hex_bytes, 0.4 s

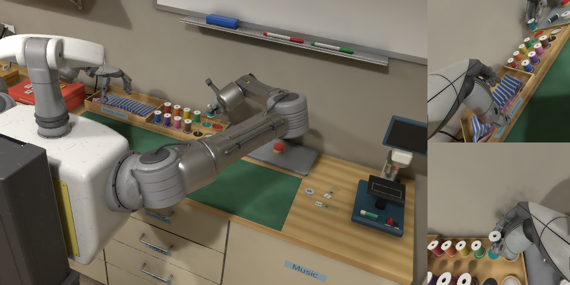R 46 749 1341, -51 76 40, 60 -2 80, 21, tips 16 33 134, 25 70 136, 6 69 135, -11 64 131. L -324 732 1368, 11 99 9, -78 14 -61, 77, tips 11 -4 134, 25 -97 135, 6 -98 135, -12 -98 131. Base. Camera 851, 4 56 83, 100 -7 0

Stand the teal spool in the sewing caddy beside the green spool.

83581790980D8CF85BF158007CC8187FE8117FF7F780E803800800800800800800800800800428800800800800800800800800800800800800800800800
